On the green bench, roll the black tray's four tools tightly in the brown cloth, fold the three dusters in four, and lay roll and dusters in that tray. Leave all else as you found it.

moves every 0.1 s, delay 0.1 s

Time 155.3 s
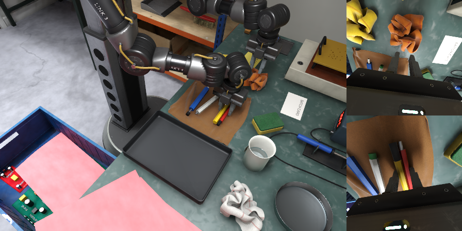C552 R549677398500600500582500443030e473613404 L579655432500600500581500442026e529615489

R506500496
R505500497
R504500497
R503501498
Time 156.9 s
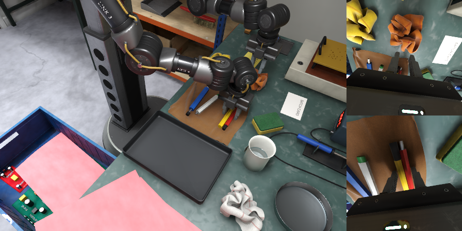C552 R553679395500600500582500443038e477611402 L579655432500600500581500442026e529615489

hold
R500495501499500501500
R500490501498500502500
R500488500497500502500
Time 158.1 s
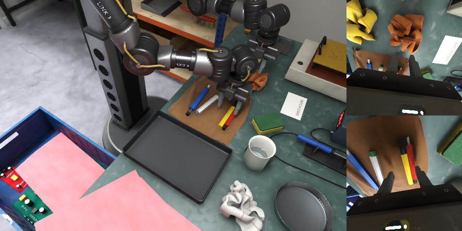C552 R547671398495600492582500443066e473613403 L579655432500600500581500442026e529615489

R479499512499500501504
R481500512
R483500511500500500504
R485501511500500500500
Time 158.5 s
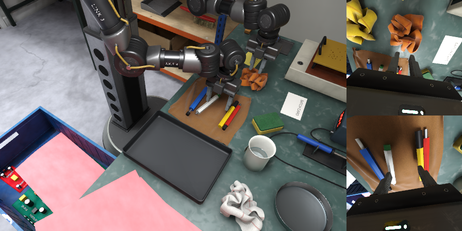C552 R540671402494599491582500443074e466616405 L579655432500600500581500442026e529615489

R485501511500500500504
R485501511
R485501512500500501504
R485502512
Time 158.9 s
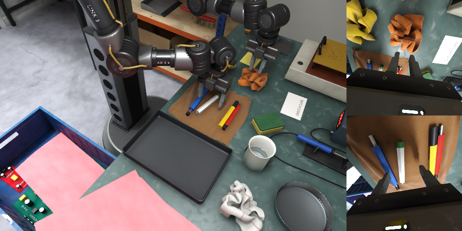C552 R532671408494599491582500443082e459618407 L579655432500600500581500442026e529615489

R487503511
R492502507
hold
hold
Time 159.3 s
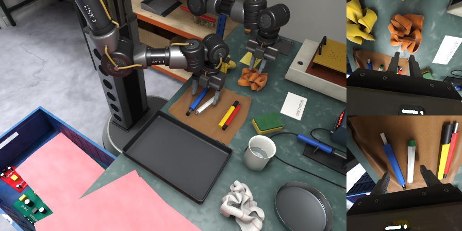C552 R529672411494599491582500443082e455619408 L579655432500600500581500442026e529615489

hold
R499502501
R498505502500500500503
R498506502
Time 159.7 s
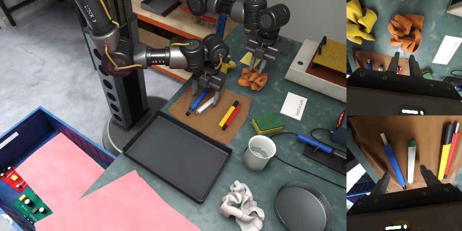C552 R529672411494599491582500443082e455619408 L579655432500600500581500442026e529615489

R499506501
R500505500
R500505500
R500506500
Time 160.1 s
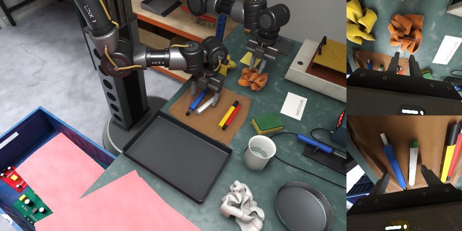C552 R528675412494599491582500443085e455619408 L579655432500600500581500442026e529615489

R500506500
R500506500
R499505500
R499503500
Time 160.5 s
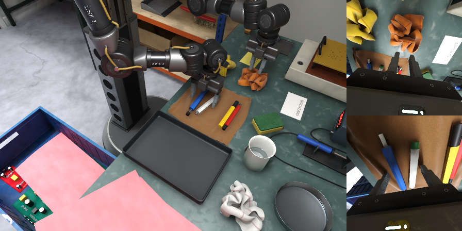C552 R528677412494599491582500443085e455619407 L579655432500600500581500442026e529615489

R500501500
hold
R500500500500500499497
hold
hold
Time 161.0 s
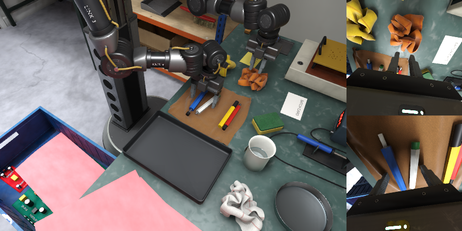C552 R528678411494599491582499443082e455619407 L579655432500600500581500442026e529615489

hold
R500500500500500501497
hold
R500499500500500500496
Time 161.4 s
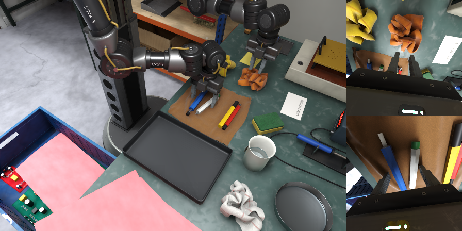C552 R528678411494599491582500443079e455619407 L579655432500600500581500442026e529615489

hold
R500500500500500500497
hold
R500500500500500500497
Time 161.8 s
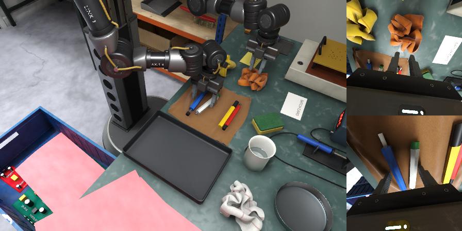C552 R528678411494599491582500443072e455619407 L579655432500600500581500442026e529615489

R500500500
R500500500500500500497
hold
R500500500500500500497
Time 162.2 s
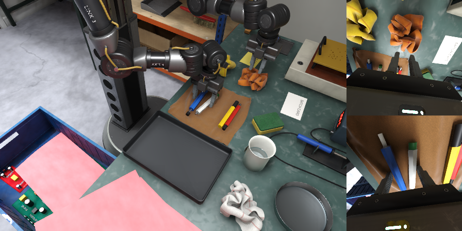C552 R528678411494599491582500443066e455619407 L579655432500600500581500442026e529615489

hold
R500500500500500500497
hold
R500499500500500500497
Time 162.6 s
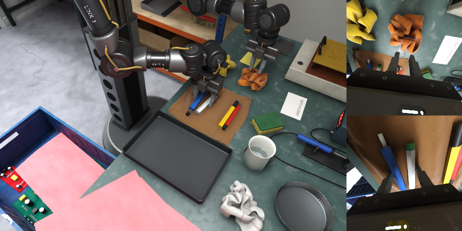C552 R528678411494599491582500443060e455619407 L579655432500600500581500442026e529615489

hold
R500500500500500500497
hold
R500500500500500500497
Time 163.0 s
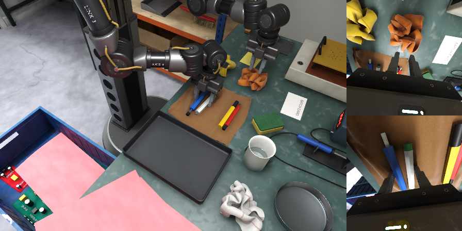C552 R528678411494599491582500443054e455619407 L579655432500600500581500442026e529615489

hold
R500500500500500500497
hold
R500500500500500500496
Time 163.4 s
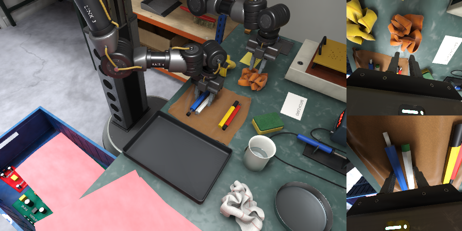C552 R528678411494599491582500443048e455619407 L579655432500600500581500442026e529615489

hold
R500501500
R500502500
hold
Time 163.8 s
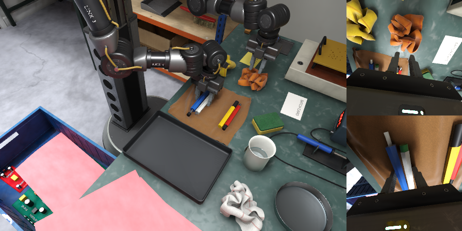C552 R528678412494599491582500443044e455619407 L579655432500600500581500442026e529615489

hold
R500500500500500500497
hold
hold
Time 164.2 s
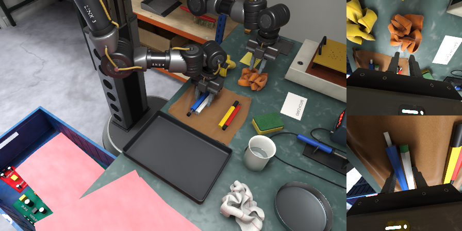C552 R528679411494599491582500443042e455619407 L579655432500600500581500442026e529615489

R500500500500500500497
R500500500500500500497
R499500500500500500497
hold
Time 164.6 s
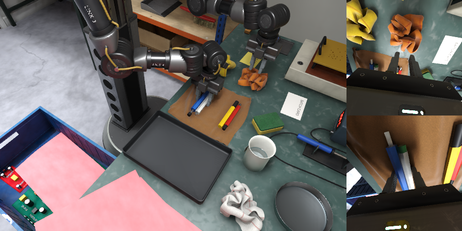C552 R528678411494599491582500443039e455619407 L579655432500600500581500442026e529615489

R499501500500500500497
hold
R500501500500500500497
hold
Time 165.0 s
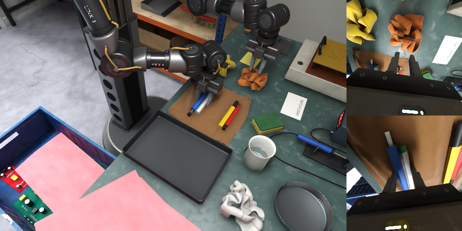C552 R528678411494599491582500443038e455619407 L579655432500600500581500442026e529615489

R500501500500500500497
hold
hold
hold
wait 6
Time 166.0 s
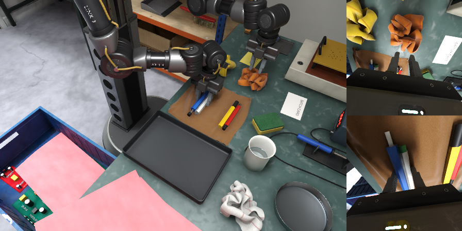C552 R528678411494599491582500443037e455619407 L579655432500600500581500442026e529615489

hold
hold
hold
hold
R500501500500500500497
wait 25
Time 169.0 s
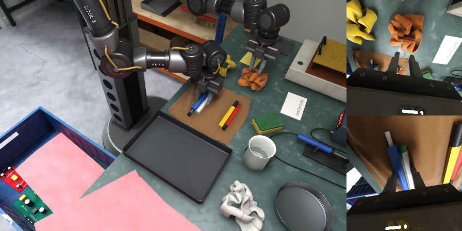C552 R528678411494599491582499443037e455619407 L579655432500600500581500442026e529615489

hold
hold
R500501500500500500497
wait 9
R500500500
hold
R500499500
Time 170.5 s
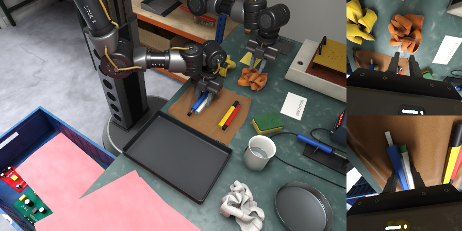C552 R528678411494599491582500443037e455619407 L579655432500600500581500442026e529615489

R500498500
R500497500500500500496
R500497501
R500498501
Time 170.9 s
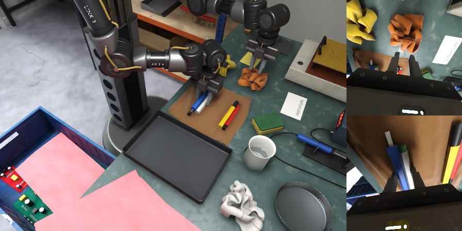C552 R528677411494599491582500443036e455619407 L579655432500600500581500442026e529615489

R500498500
hold
R500499500500500500507
hold
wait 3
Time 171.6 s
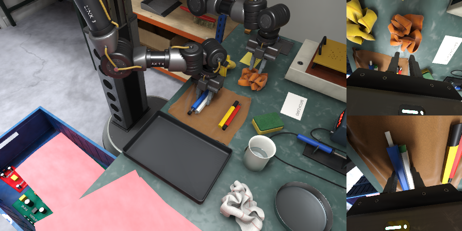C552 R528677412494599491582500443036e455619407 L579655432500600500581500442026e529615489

R502499498
R505499496
R506499495
R507499495
R508499494
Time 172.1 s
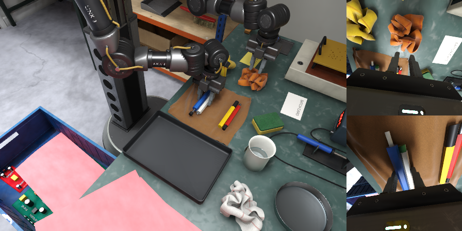C552 R530676410494599491582500443036e457619407 L579655432500600500581500442026e529615489

R508500494
R509500494
R510499493
R509499493
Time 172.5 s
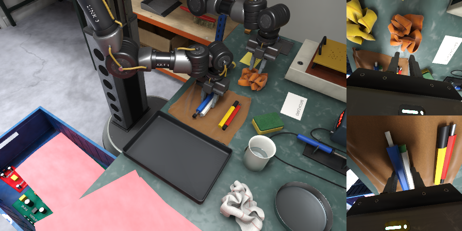C552 R534676407494599491582500443036e461618406 L579655432500600500581500442026e529615489

R508500494
R508500495
R506500496
R504500497
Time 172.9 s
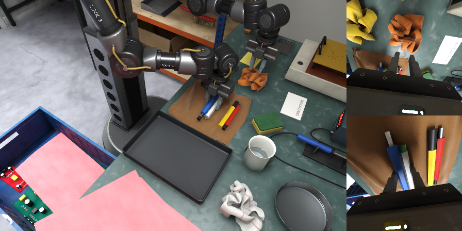C552 R537676405494599491582500443036e464617405 L579655432500600500581500442026e529615489

R503501498
R502501498
R502501498
R502502498
